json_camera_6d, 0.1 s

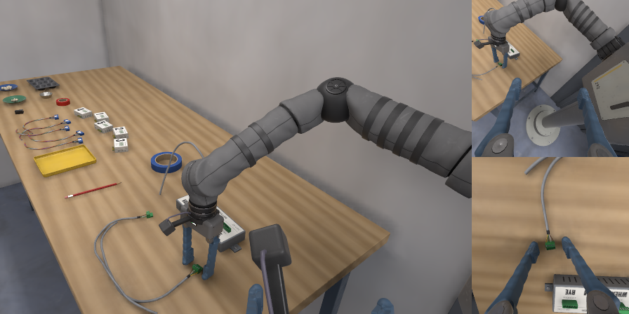R -94 266 843, -11 89 44, -77 -36 53, 52. L 89 168 377, 33 9 94, 94 -2 -33, 124. Camera 680, 6 -86 -51
{"right": {"position": [-0.094, 0.266, 0.843], "rotation": [-0.630, 0.283, -0.723, -0.769, -0.357, 0.530], "gripper": 0.052}, "left": {"position": [0.089, 0.168, 0.377], "rotation": [0.015, -0.996, 0.090, 0.943, -0.016, -0.333], "gripper": 0.124}}

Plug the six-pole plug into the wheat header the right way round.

{"right": {"position": [-0.093, 0.264, 0.842], "rotation": [-0.630, 0.283, -0.723, -0.769, -0.358, 0.530], "gripper": 0.052}, "left": {"position": [0.089, 0.167, 0.377], "rotation": [0.015, -0.996, 0.090, 0.943, -0.016, -0.333], "gripper": 0.124}}
